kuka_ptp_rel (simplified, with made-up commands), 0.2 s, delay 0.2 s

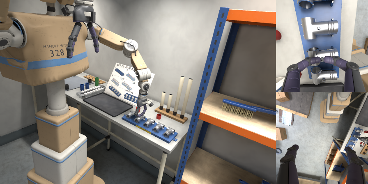R joints 149 12 -121 86 -84 58 61, 364 -188 541, 0 0 -100, 0 100 0, 126, tips 0 -74 146, 0 74 147. L joints 78 18 -130 57 -47 11 -148, 444 292 47, 0 0 -100, -28 -96 0, 7, tips 0 12 130, 0 -11 130. Torso joints 696. Base. Camera 773 -701 670, -32 86 -39, 92 39 10

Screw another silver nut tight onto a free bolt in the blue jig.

L: PTP_REL {A1 -2.40, A2 1.02, A3 7.05, A4 -1.94, A5 -4.18, A6 -3.27, A7 18.65}
L: GRIP(15.9)
L: SET_index({index_x 0.0, index_y -1.0, index_z 0.5})
